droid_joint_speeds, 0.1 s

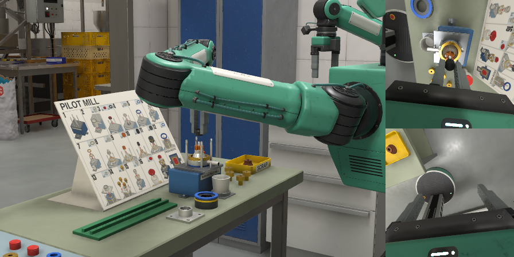R joints 123 60 -86 118 122 -110 64, 417 -284 304, 0 0 -100, 0 -100 0, 110. L joints 112 58 -96 119 107 -95 156, 480 262 176, 0 -1 -100, 100 8 0, 19. Torso joints 577. Camera -549 1366 440, 68 -71 -17, -72 -69 0

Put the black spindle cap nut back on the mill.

[0.00, 0.00, 0.00, 0.00, 0.00, 0.00, 0.00, 0.00, -0.08, 0.01, -0.03, 0.04, -0.08, 0.07, 0.02, 1.00, 0.000]
